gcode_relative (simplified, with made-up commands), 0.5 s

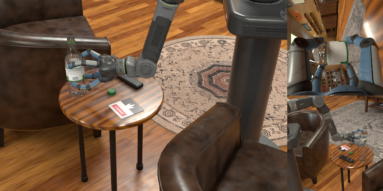R 663 226 628, 99 0 -15, -9 80 -59, 82, tips 0 -49 146, 48 -1 146, -1 49 146, -49 3 146. Camera 354 1509 1433, 4 -82 -57, -100 -7 2

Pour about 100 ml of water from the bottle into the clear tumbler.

G91 G1 X-28.0 Y-9.4 Z-0.6 A14.8 B8.6 C1.2 S67.4
M100 (index) 0.0 1.0 0.0
M100 (middle) 1.1 0.7 -0.7
M100 (ring) 0.0 -2.7 0.0
